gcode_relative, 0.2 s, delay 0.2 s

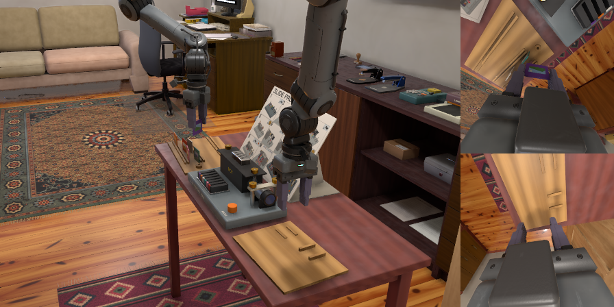R 129 -421 172, 0 0 -100, 99 -17 0, 50. L 201 189 182, 0 0 -100, -92 -39 0, 49. Base. Camera -540 -1175 718, 50 77 -39, 84 -54 1

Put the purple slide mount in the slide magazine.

T2 G91 G1 X-11.7 Y-38.9 Z-6.2 A0.0 B0.0 C-8.0 S46.4
